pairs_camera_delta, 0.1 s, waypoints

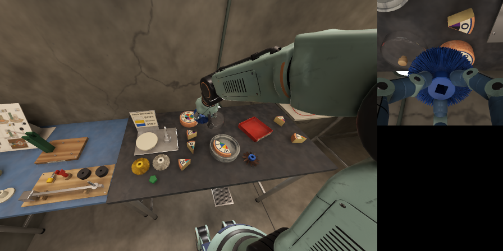R 71 -57 616, -4 25 97, -91 -41 7, 26, tips 0 -19 146, 18 11 146, -20 12 146. Base. Camera 628, 0 -68 -73

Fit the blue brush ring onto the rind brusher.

position x=-80 y=+6 z=-1 rotation rx=-11.0 ry=-2.6 rz=-8.7 grip=-14 thumb thumb_x=+0 thumb_y=+27 thumb_z=-16 index index_x=-33 index_y=-19 index_z=-25 middle middle_x=+34 middle_y=-20 middle_z=-24 | base forward=+0 left=+0 turn_left=+0.0
